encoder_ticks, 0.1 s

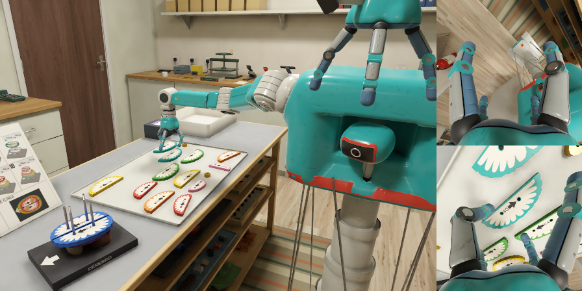R joints -53 49 70 53 -114 90 -2, -195 -787 70, 0 0 -100, -11 99 0, 67, tips 0 -40 123, 96 0 108, 0 40 123, -90 0 114. L joints 123 19 -62 54 -69 114 -20, 418 -19 477, 0 0 -100, 0 -100 0, 126, tips 0 73 123, 73 0 123, 0 -73 123, -73 0 123. Torso joints 435. Base. Camera 895 -16 550, -84 -41 -35, -44 90 1
1447,2603,2842,2648,755,3077,2023,67,0,-40,123,96,0,108,0,40,123,-90,0,114,3447,2265,1339,2666,1267,3345,1818,126,0,73,123,73,0,123,0,-73,123,-73,0,123,435,0,0,2048

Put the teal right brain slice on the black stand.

1456,2595,2832,2641,749,3062,2034,67,0,-40,123,96,0,108,0,41,123,-93,0,111,3448,2265,1339,2666,1267,3345,1819,126,0,73,123,73,0,123,0,-73,123,-73,0,123,435,0,0,2048
